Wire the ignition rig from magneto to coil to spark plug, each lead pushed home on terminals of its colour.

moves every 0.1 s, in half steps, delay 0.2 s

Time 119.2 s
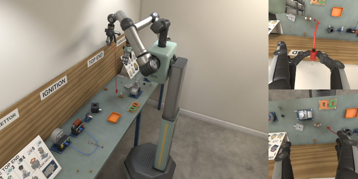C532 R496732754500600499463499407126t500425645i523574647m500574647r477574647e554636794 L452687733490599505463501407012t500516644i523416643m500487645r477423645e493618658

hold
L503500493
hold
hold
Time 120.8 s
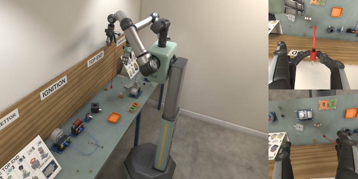C532 R496732753500600499463499407126t500425645i523574647m500574647r477574647e554636794 L452687732490599505463501407012t500516644i523416643m500487645r477423645e492618657

L494500462
L486502425
L480500407500500500500
L481500409
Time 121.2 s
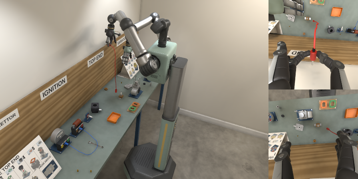C532 R496732754500600499463499407126t500425645i523574647m500574647r477574647e554636794 L452687730490599504463500407012t500516644i523416643m500487645r477423645e491617655

L483502412e479486429
L485504416
L486502418
L483502417498500501500
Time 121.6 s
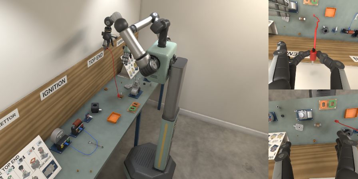C532 R496732753500600499463500407126t500425645i523574647m500574647r477574647e554636794 L447688711490599505463501407012t500516644i523416643m500487645r477423645e483613636

L481502413
L481502413
L481502413e499500436
L483502412e503500435
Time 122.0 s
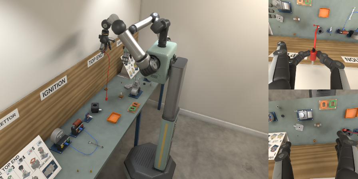C532 R496732754500600499463499407126t500425645i523574647m500574647r477574647e554636794 L444689693490599504463500407012t500516644i523416643m500487645r477423645e480612619

L486502413e503504435
L485502416e501506439
L483502417e503508442
L482502415e506510443
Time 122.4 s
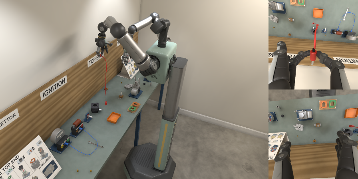C532 R496732753500600499463499407126t500425645i523574647m500574647r477574647e554637794 L440690675490599504463501407012t500516644i523416643m500487645r477423645e480613603

L482502415e509512445
L484502414e510512447
L485502416498500501500
L485502416
